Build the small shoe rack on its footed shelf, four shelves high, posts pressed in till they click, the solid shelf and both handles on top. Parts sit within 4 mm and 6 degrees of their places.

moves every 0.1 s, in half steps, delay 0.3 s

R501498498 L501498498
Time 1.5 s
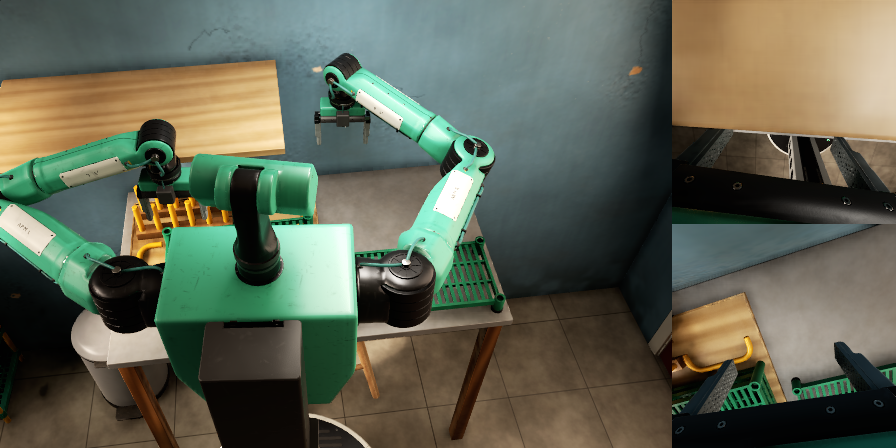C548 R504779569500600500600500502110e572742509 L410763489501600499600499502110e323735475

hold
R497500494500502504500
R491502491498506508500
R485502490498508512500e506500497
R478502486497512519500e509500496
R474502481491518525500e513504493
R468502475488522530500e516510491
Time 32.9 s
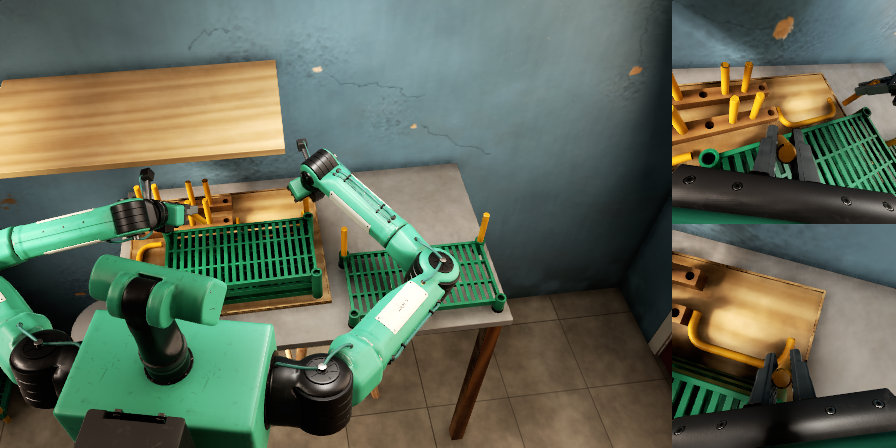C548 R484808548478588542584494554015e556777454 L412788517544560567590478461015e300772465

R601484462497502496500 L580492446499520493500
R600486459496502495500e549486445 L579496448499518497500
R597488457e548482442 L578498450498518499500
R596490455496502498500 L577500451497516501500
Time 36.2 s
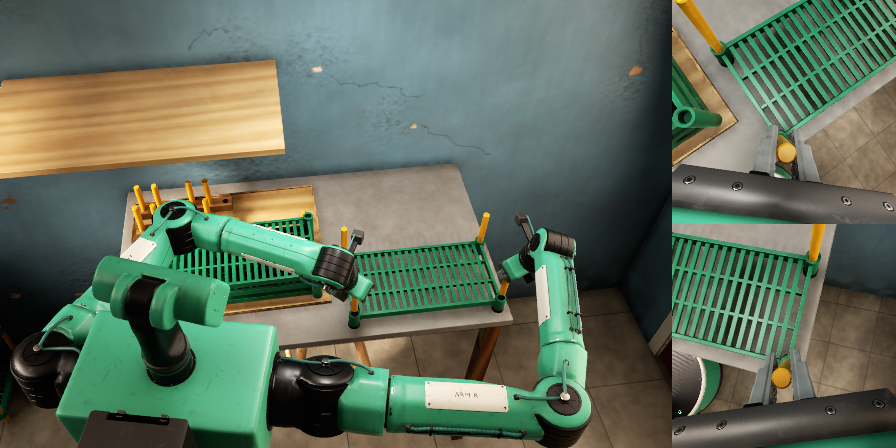C548 R600806481479590538587500550015e591757370 L510806470526590535580500441015e410765483

R498502495 L497504496
R498508492 L498512495e501516498
R498516492 L499518497
R497522496 L498522499
R498526499 L498526499
R498528499 L496526498
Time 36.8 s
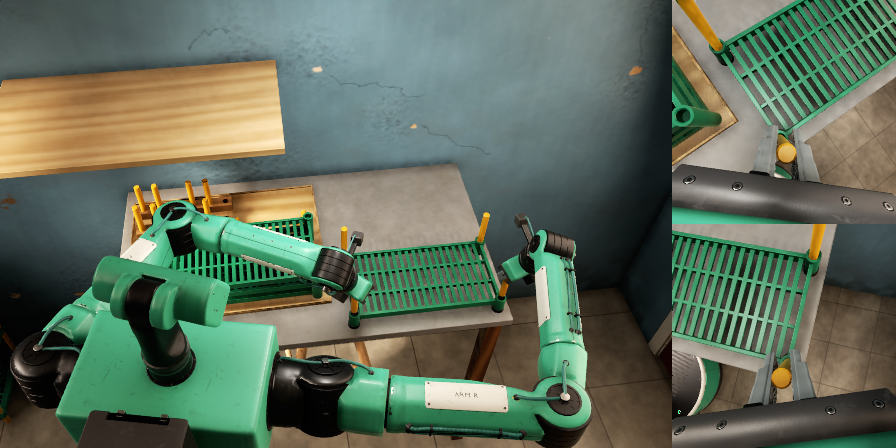C548 R600808480479590538587500550015e591757369 L510808469526590535580500441015e410767483

R499516497 L496516498
hold
R498504499
hold
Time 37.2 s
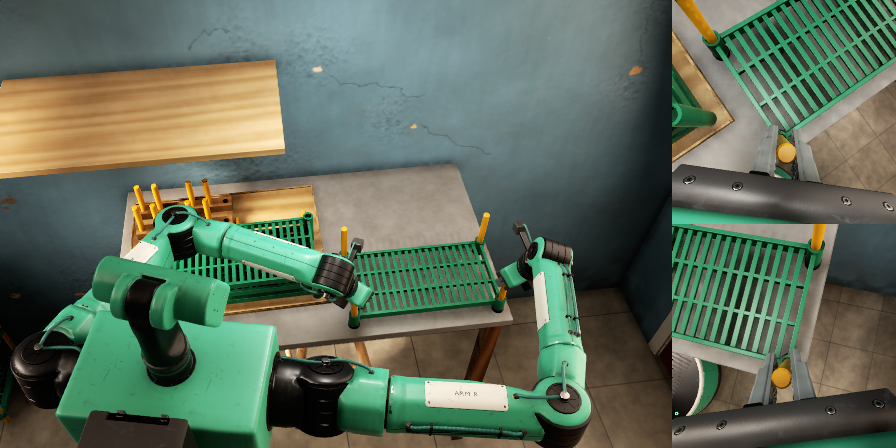C548 R600813480478590538587500550015e591757369 L510813469526590535581499441015e410769483

hold
R499514497 L497514496
R499522497 L497522496
L498524499
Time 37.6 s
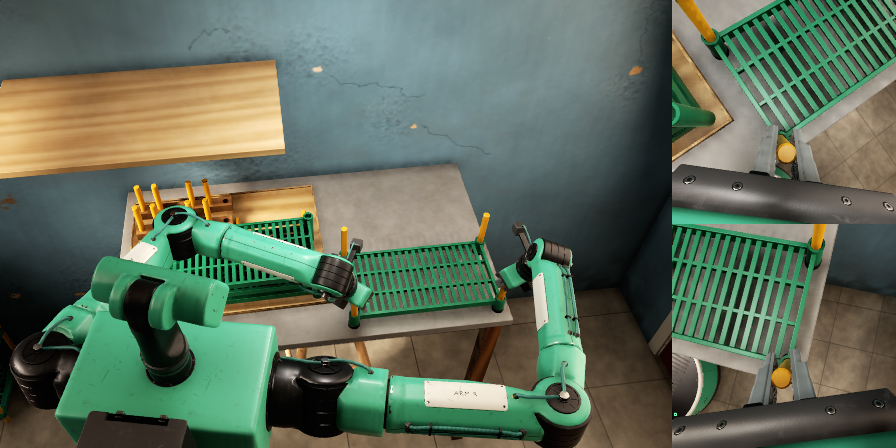C548 R600813480479590538587500550015e591757369 L510813470526590534581499441015e410769483

R498524499 L498524499
hold
hold
R498528499 L498528499
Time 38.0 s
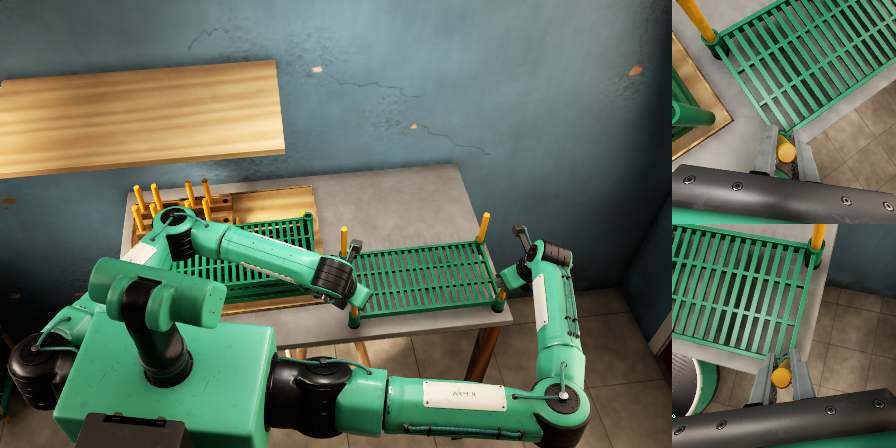C548 R600813480479590539587499550015e591757369 L510813469527590535581499441015e410769482

R498532499 L498532499
R498534499 L498534499
hold
hold
hold
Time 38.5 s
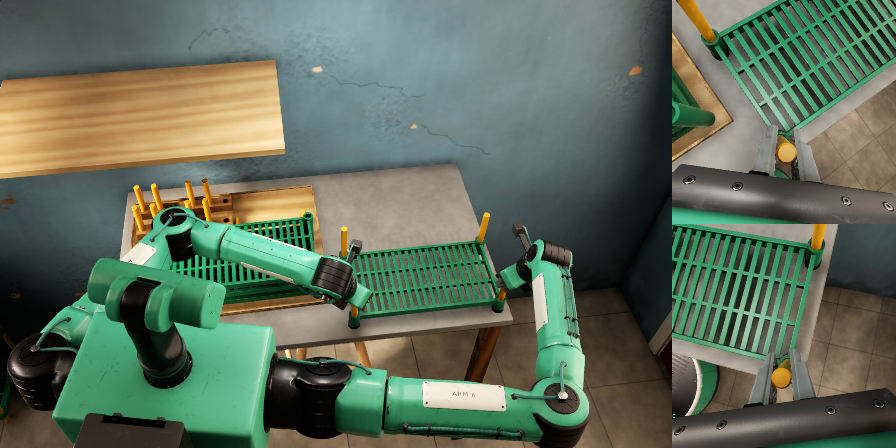C548 R600813480479590539587499550015e591757369 L510814469527589535581499441016e410770482

R498516499 L498506499
R498502499 L498490499
R498498499 L498486499
hold
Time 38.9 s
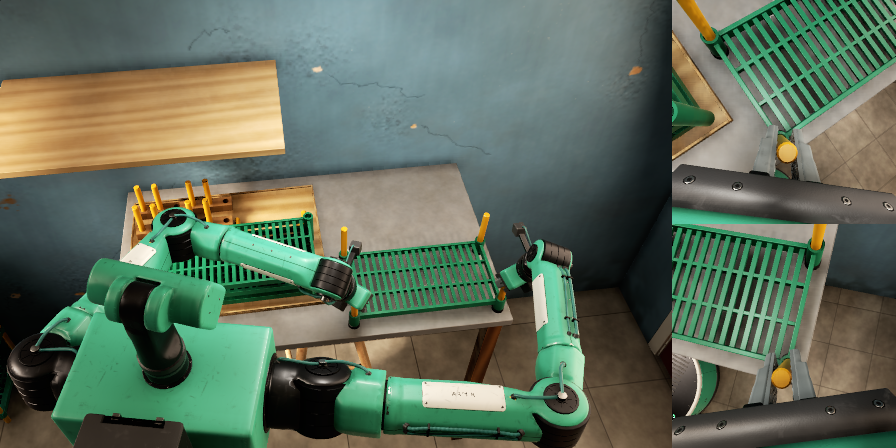C548 R600814480478590539587499550015e591757369 L510814469527590535581499441015e410769482

hold
hold
R497498496499500497529 L496502498502500501529
L497508496e505514496
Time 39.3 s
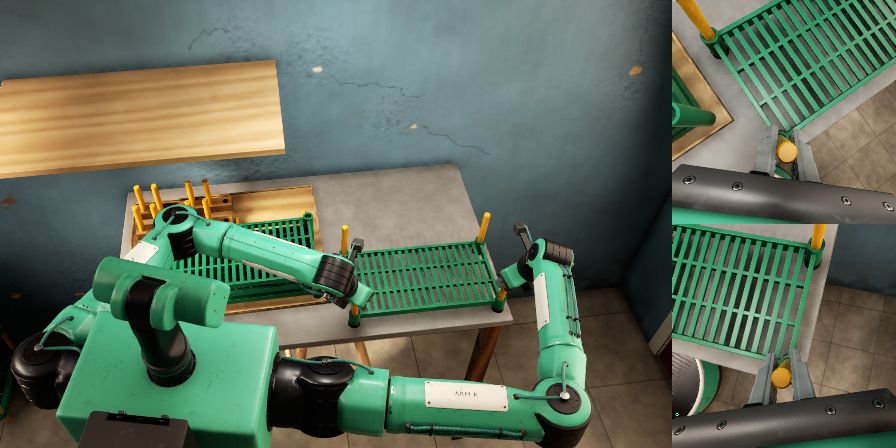C548 R600813480478590538587501550014e591757369 L511813469526590534581500441015e410768483

Le505512496
R499496497 L497500496
R504482489e501502494 L490488490
R511468476e499498481 L484472480
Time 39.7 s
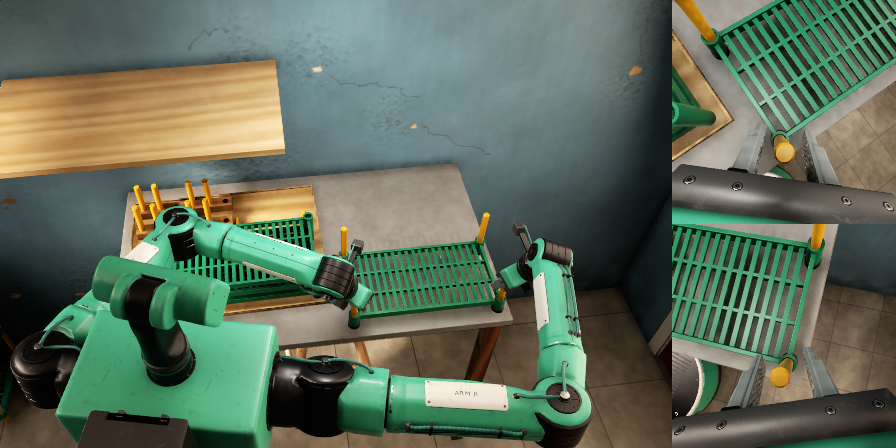C548 R600813480478590538587500550043e591757369 L510814469525590535581500441044e410769482

R516456468e498494478 L479460472
R515452465 L474458468
R498456474 L470468476498500499500
R475462484498498499500 L464484487496500500500
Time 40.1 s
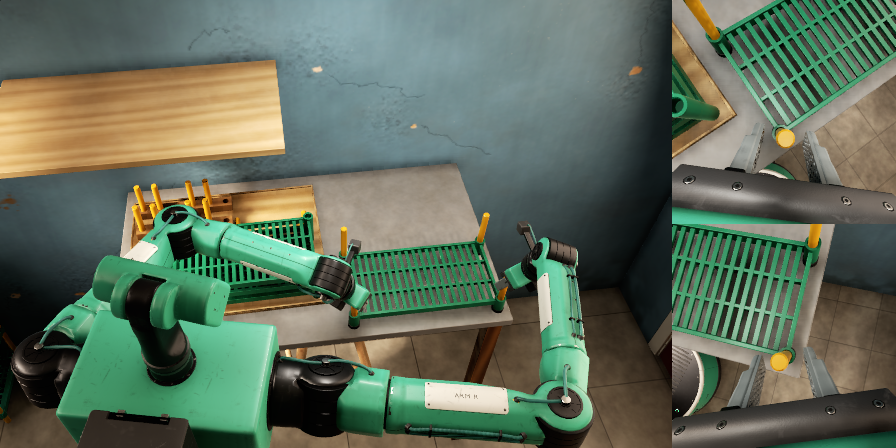C548 R602808476479590538587500550043e591755365 L508809466525590535581500441044e410768483

R448460490495494497500 L446496498495498502500
R424458492493492496500 L427502503494500503500
R409462495491492495500 L412504506491500504500
R400470499490492492500 L405506507491500504500e417520523
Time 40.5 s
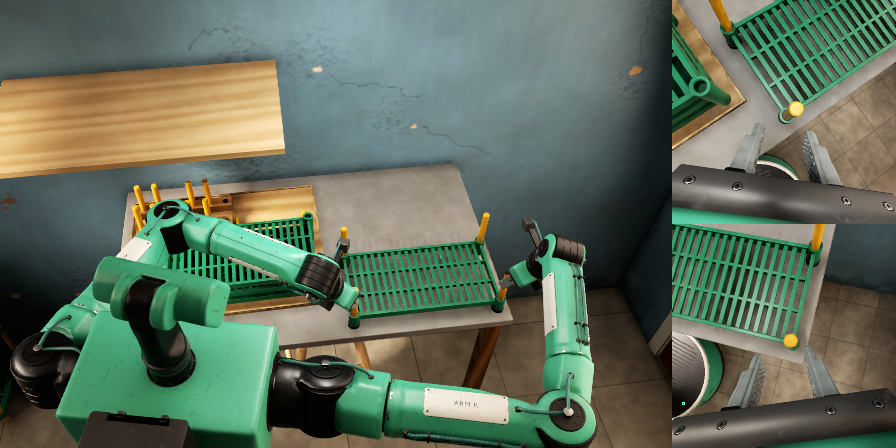C548 R598799472479591536586500551043e590753361 L500805463525591533581499441044e404766485

R395484504490490492500 L400508507491500504500e412524518
R392494509490490492500 L399506508490500506500
R393500512490490492500 L399504508490498506500
R395508513490490492500 L400504507491500504500
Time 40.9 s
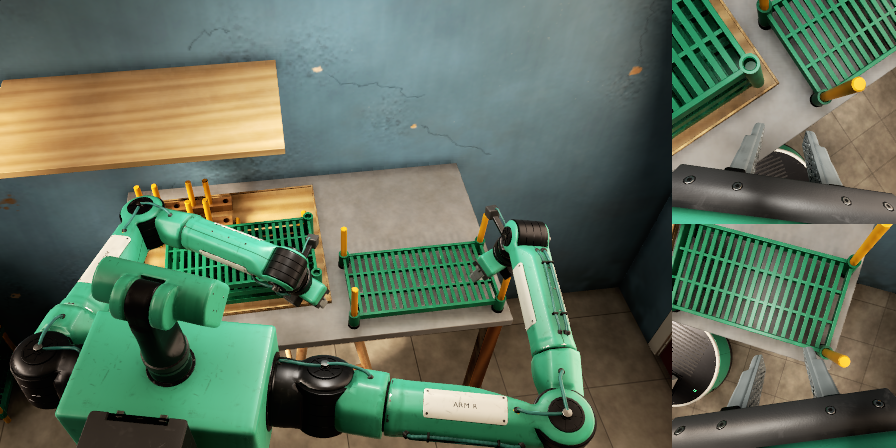C548 R577793472482594528582499557043e591755365 L480806464523593527581497441044e386769490

R396512514490490492500 L399502508494500503500
R396516515490490492500 L398500510495500504500e397510496
R397518516490490492500e492534596 L399498508495500504500e401508489
R396520518490490492500e487532602 L399498508496500503500e396504481
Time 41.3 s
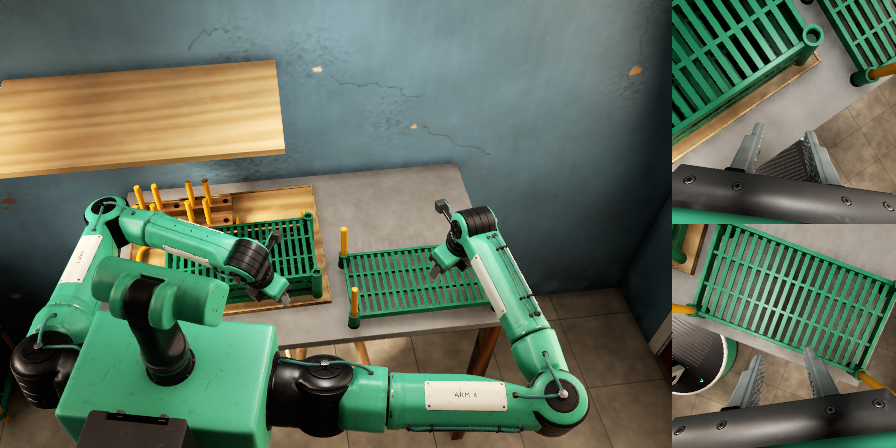C548 R554795475486597520578498563043e592761379 L458807467521595522581496441044e365771492

R397520516491490491500e479532605 L400496511496500503500e397502475
R396520515491490491500e472532608 L399498513497500505500
R396520515490490492500 L397500512496500507500
R396520515492488493500 L398500510494500506500
